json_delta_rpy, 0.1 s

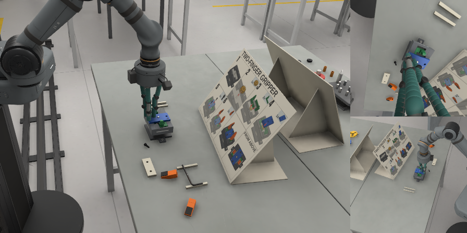R 526 -40 79, 1 0 -100, 12 99 0, 16. Base. Camera 571 -1046 777, 4 82 -57, 100 -1 6

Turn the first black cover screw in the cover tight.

{"arm": {"position": {"x": 0.5, "y": -0.4, "z": -0.5}, "rotation": {"roll": 0.0, "pitch": 0.0, "yaw": -1.0}, "grip": 0.00}}
